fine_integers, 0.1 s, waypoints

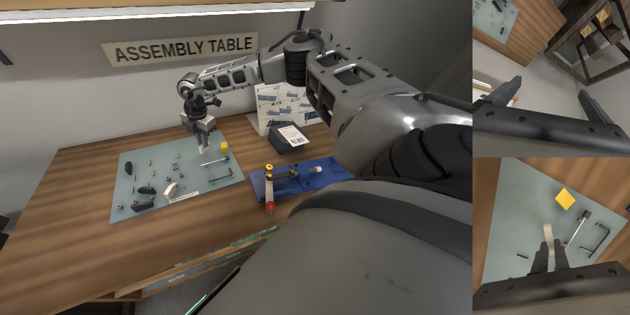R 519 -222 936, 1 0 -100, -94 -34 -1, 13. L 380 343 1440, 44 16 -88, -19 98 8, 110. Base. Head -39 48. Camera 102 -49 1336, 52 -42 -74, -62 -78 0
51858,-22247,93607,-25714,17946,-85,1271,38021,34259,144001,-2301,26522,1682,11000,0,0,0,-6735,8362

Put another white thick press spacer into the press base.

48140,-25381,96080,-25735,18077,77,0,37965,34194,143994,-2293,26579,1673,11000,-1,3,1,-6577,8430
